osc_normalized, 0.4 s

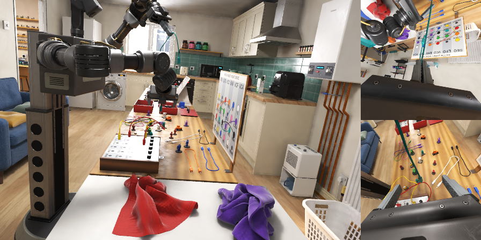R 534 -137 1015, -14 77 -62, 98 17 0, 104. L 538 -111 1333, 61 -35 -71, 50 87 0, 3. Base. Camera 716 -1257 1215, -8 97 -23, 99 10 10

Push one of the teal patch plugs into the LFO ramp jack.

[-0.047, 0.259, -0.004, 0.000, 0.000, 0.000, -0.46, 0.000, 0.000, 0.000, 0.000, 0.000, 0.000, 0.99, 0.000, 0.000, 0.000]
